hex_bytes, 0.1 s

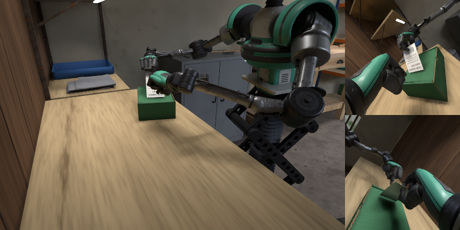R -83 245 964, 7 71 -70, 1 -70 -71, 0, tips 17 39 106, 19 50 108, 7 45 63, -10 42 56, -22 42 51. L -60 277 862, -37 78 50, 47 62 -63, 0, tips 21 -44 80, 18 -48 125, 6 -44 74, -10 -40 66, -22 -38 60. Base. Camera 1241, 0 40 92, 100 1 0

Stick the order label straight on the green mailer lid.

7EE7997FC800800800FFF80080080080080080080080080080080080080080080081D7CE84F800800800FFF800800800800800800800800800800800800800800800800800800
